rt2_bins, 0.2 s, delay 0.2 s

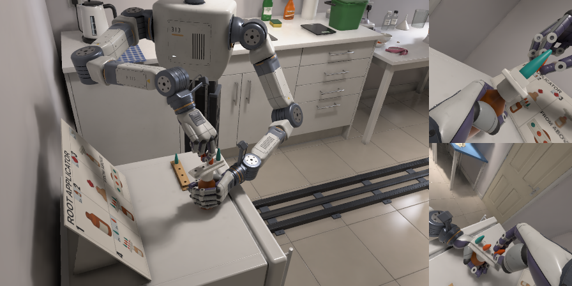R 567 152 1050, -1 0 -100, 53 85 -1, 4, tips 15 36 124, 24 52 125, 7 58 125, -10 43 56, -22 42 51. L 575 118 921, 28 -96 -6, -96 -28 -5, 0, tips 16 -35 121, 20 -54 122, 5 -45 120, -12 -48 119, -28 -62 108. Base. Camera 1333 311 1638, -81 -14 -57, -19 98 3

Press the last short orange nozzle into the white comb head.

0 128 128 128 128 128 128 255 128 128 128 128 128 127 128 128 128 128 128 128 128 128 128 128 128 128 128 128 128 255 128 128 128 128 128 128 128 128 128 128 128 128 129 129 128 128 128 128
